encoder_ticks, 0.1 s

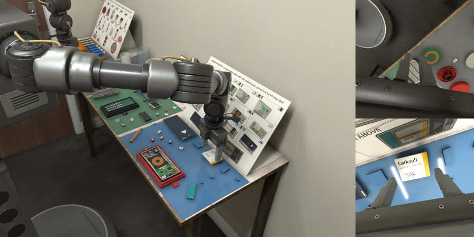R joints 86 50 -115 80 -62 2 -45, 526 -461 45, -1 0 -100, -25 -97 0, 76. L joints 101 52 -115 129 -73 -5 100, 400 330 151, 0 0 -100, 91 42 0, 18. Torso joints 786. Base. Camera -125 -968 797, 55 58 -60, 73 -69 0
3027,2620,742,2957,1337,2076,1537,76,3201,2638,740,3519,1218,1994,3186,18,786,0,0,2048

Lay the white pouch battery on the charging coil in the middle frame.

3017,2609,740,2932,1346,2082,1527,73,3201,2638,740,3519,1218,1994,3186,18,786,0,0,2048
